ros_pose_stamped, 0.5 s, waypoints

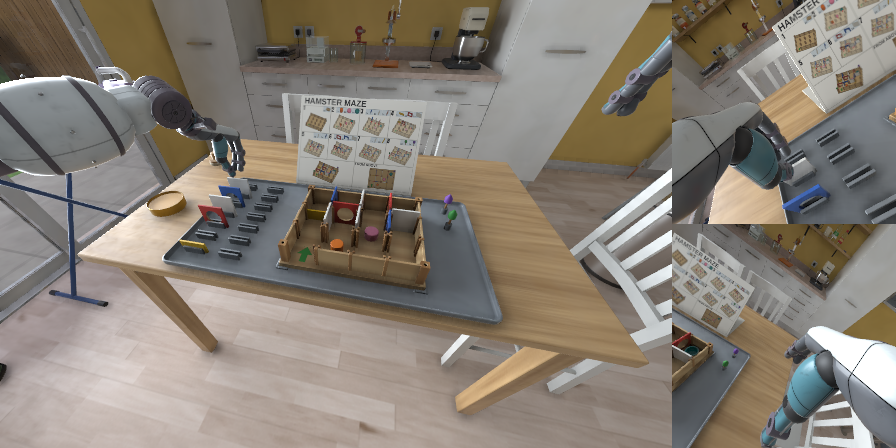R 693 -350 367, 0 0 -100, 100 0 0, 119, tips 21 -14 152, 30 130 154, 6 130 155. L 840 464 117, 3 -2 -100, -100 3 -3, 13, tips 21 -41 153, 29 -75 155, 6 -75 154. Base. Head 12 42. Camera 262 17 477, 73 15 -67, 21 -98 0
right_pose: {position: {x: 0.6929, y: -0.3504, z: 0.3675}, orientation: {x: 0.707, y: 0.707, z: 0.000, w: 0.000}}
right_gripper: {position: 0.1190}
right_thumb: {thumb_x: 0.0213, thumb_y: -0.0136, thumb_z: 0.1519}
right_index: {index_x: 0.0299, index_y: 0.1296, index_z: 0.1536}
right_middle: {middle_x: 0.0057, middle_y: 0.1303, middle_z: 0.1545}
left_pose: {position: {x: 0.8400, y: 0.4644, z: 0.1165}, orientation: {x: -0.695, y: 0.719, z: -0.017, w: 0.006}}
left_gripper: {position: 0.0133}
left_thumb: {thumb_x: 0.0214, thumb_y: -0.0412, thumb_z: 0.1531}
left_index: {index_x: 0.0293, index_y: -0.0747, index_z: 0.1547}
left_middle: {middle_x: 0.0063, middle_y: -0.0752, middle_z: 0.1540}
base: {forward: 0.0000, left: 0.0000, turn_left: 0.000}
head: {pan: 0.209, tilt: 0.734}

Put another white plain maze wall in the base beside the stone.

right_pose: {position: {x: 0.6930, y: -0.3503, z: 0.3673}, orientation: {x: 0.707, y: 0.707, z: 0.000, w: 0.000}}
left_pose: {position: {x: 0.8408, y: 0.4671, z: 0.1095}, orientation: {x: -0.707, y: 0.707, z: -0.015, w: 0.012}}
left_gripper: {position: 0.0131}
left_thumb: {thumb_x: 0.0216, thumb_y: -0.0414, thumb_z: 0.1529}
left_middle: {middle_x: 0.0063, middle_y: -0.0744, middle_z: 0.1540}
base: {forward: 0.0001, left: 0.0001, turn_left: 0.000}
